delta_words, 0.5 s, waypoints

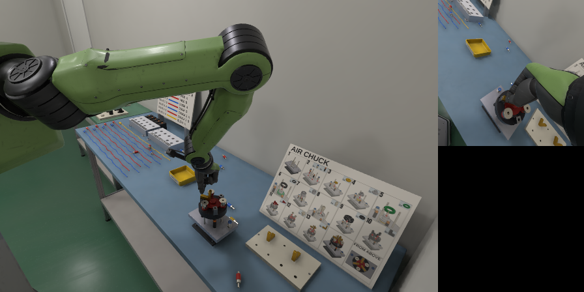R -41 500 636, -9 99 -7, 38 9 92, 0, tips 15 40 124, 17 50 125, 6 44 74, -10 40 66. Base. Camera 678, 1 47 89, 100 -3 0

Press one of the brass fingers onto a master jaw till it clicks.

R down 6 away 1t501503499i501497499m500500495r500501495
